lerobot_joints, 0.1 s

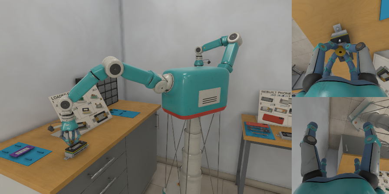R joints -1 146 12 118 -35 71 116, 318 -344 307, 0 0 -100, 0 100 0, 126, tips 0 -73 123, 72 0 123, 0 72 123, -72 0 123. L joints 21 119 -99 70 -16 50 -14, 55 806 74, -1 0 -100, 45 89 0, 20, tips 0 17 121, 17 0 122, 0 -16 122, -16 0 122. Torso joints 513. Base. Camera -872 877 536, 84 -47 -26, -49 -87 -2
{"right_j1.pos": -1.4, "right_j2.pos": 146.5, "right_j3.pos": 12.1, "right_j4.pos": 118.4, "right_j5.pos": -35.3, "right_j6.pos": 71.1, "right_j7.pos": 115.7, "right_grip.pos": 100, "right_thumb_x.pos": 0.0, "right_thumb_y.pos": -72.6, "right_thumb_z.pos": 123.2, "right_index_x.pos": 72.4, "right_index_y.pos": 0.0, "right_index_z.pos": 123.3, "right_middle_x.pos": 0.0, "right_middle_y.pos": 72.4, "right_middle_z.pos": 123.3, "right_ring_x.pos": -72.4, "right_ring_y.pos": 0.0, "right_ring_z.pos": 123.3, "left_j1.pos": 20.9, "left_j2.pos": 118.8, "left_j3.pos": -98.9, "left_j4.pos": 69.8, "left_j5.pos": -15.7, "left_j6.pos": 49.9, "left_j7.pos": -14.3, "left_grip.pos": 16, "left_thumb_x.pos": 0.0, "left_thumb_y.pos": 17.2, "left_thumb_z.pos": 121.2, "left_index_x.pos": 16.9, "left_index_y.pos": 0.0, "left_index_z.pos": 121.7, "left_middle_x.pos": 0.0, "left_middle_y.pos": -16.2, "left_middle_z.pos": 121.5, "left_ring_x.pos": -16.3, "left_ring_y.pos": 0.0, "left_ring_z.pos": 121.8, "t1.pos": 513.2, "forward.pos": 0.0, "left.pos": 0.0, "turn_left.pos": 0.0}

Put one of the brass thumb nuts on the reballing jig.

{"right_j1.pos": -1.4, "right_j2.pos": 146.5, "right_j3.pos": 12.1, "right_j4.pos": 118.4, "right_j5.pos": -35.3, "right_j6.pos": 71.1, "right_j7.pos": 115.7, "right_grip.pos": 100, "right_thumb_x.pos": 0.0, "right_thumb_y.pos": -72.5, "right_thumb_z.pos": 123.2, "right_index_x.pos": 72.3, "right_index_y.pos": 0.0, "right_index_z.pos": 123.3, "right_middle_x.pos": 0.0, "right_middle_y.pos": 72.3, "right_middle_z.pos": 123.3, "right_ring_x.pos": -72.3, "right_ring_y.pos": 0.0, "right_ring_z.pos": 123.3, "left_j1.pos": 20.9, "left_j2.pos": 118.8, "left_j3.pos": -98.8, "left_j4.pos": 69.9, "left_j5.pos": -16.0, "left_j6.pos": 49.8, "left_j7.pos": -14.0, "left_grip.pos": 4, "left_thumb_x.pos": 0.0, "left_thumb_y.pos": 7.4, "left_thumb_z.pos": 116.5, "left_index_x.pos": 0.9, "left_index_y.pos": 2.0, "left_index_z.pos": 112.7, "left_middle_x.pos": 0.0, "left_middle_y.pos": -2.2, "left_middle_z.pos": 114.5, "left_ring_x.pos": -1.4, "left_ring_y.pos": 2.0, "left_ring_z.pos": 113.8, "t1.pos": 513.2, "forward.pos": 0.0, "left.pos": 0.0, "turn_left.pos": 0.0}
